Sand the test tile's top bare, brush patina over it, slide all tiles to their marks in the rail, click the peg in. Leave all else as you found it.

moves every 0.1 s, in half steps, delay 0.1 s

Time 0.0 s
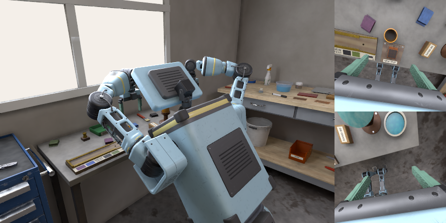C520 R536599576501600500573499569110e612556562 L448605535500600500572500569110e428570464

hold
R500496500 L500496500
R501488499e502488496 L501488499e496504504
R501476499e502474493 L501476499e494502508
R500466500e500462492 L500466500e497492508
R500460500e500456492 L500458500e501482507
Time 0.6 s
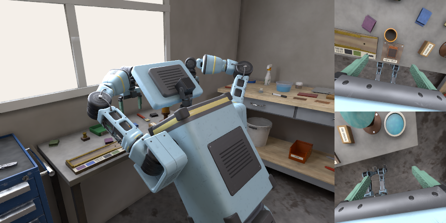C520 R537596576501600500573499569110e612553561 L448601535500600500572500569110e428570464

R500452500e499452490 L500450500501500501500e504476507
R500450500501500501500e499454490 L500448500e505472506
R500454500e500458492 L500456500e507470505
R501458499e500460494 L501460499e505470503
R500462500e499460496 L500462500e504470502
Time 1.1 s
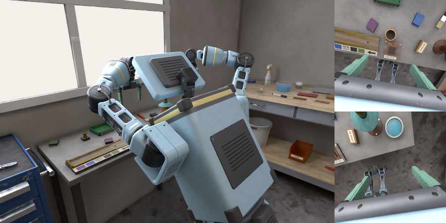C520 R537583576500600501573500569110e612541558 L448588535499600501572500569110e429563466

R500460500e498458494 L500460500e505468503
R500460500e498458494 L500462500e505468503
R500458500e500458494 L500458500e507466502
R500460500e500458494 L500458500e506464500
R501458499e500456494 L500458500e507464502
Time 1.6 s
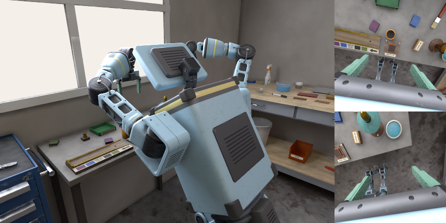C520 R537572576500600501573499569110e612530557 L448577535499600501572500569110e431554467

R501456499e500454494 L500456500e507462502
R500456500e500452494 L500456500e507460499
R500454500e499450493 L500454500e509458498
R500456500e500450492 L501456499e509458498
R500458500e500450492 L501458499e509458498
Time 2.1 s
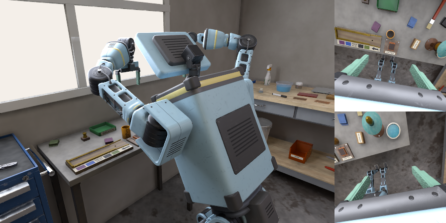C520 R537559575500600501573499569110e612517555 L448564535499600501572500569110e433544467

R500458500e500450492 L500456500501500501500e511458498
R500458500e500452492 L499458501e513460497
R500462500e499454493 L501462501e514462498
R499468501e499454496 L500470503499500499500e514466498
R497478503e499454496 L499480501e513468497
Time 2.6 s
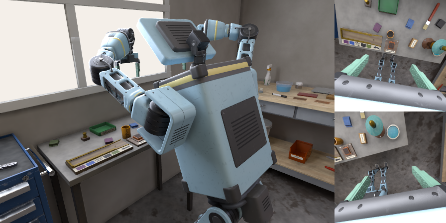C520 R537549575500600501573500569110e611504553 L448554535498600501572500569110e436533466

R497490503499500499500e496470498 L497494503499500499500
R498502504e494492502 L497504503
Re498504504
R500496500 L500496500
hold
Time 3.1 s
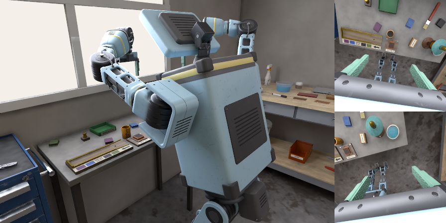C520 R536547576501600500573499569110e610498553 L447553535500600500572500569110e438529466

hold
hold
B502497496
B504492491
B507487485
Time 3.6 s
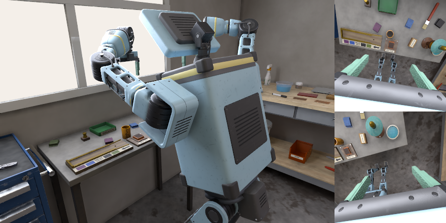C520 R537547576501600500573499568110e611498553 L448552536500600500573500568110e438529467

B510482480
B512478475
B514474471
B516471467
B517468463
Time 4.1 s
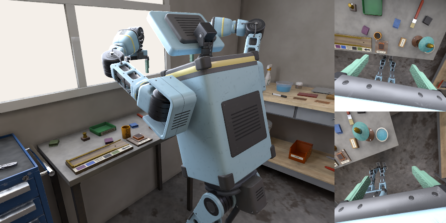C520 R553547589501600500579499561110e623498559 L461552557500600500579500562110e443529486

B518465461
B519463459
B519462457
B519462456
B520462457
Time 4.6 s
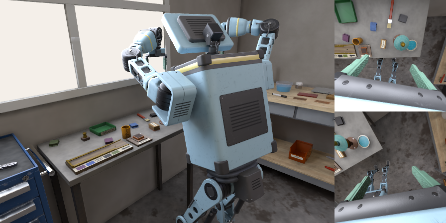C520 R582547608501600500587500549110e646498566 L486552590500600500587500549110e458529521

B520463458
B519464460
B517467462
B516470465
B514473469
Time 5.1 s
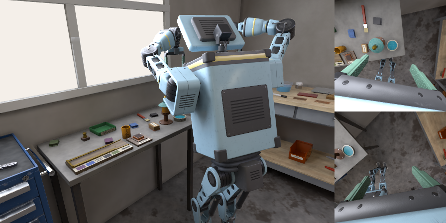C520 R614547621500600500594500535110e671498570 L516553618499600500594500535110e478529555

B512476474
B510481478
B508486483
B506490489
B503495494
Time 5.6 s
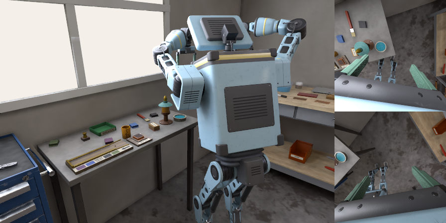C520 R633547626500600500596500527110e686498571 L535552632499600500596501527110e493529574

hold
hold
hold
hold
hold
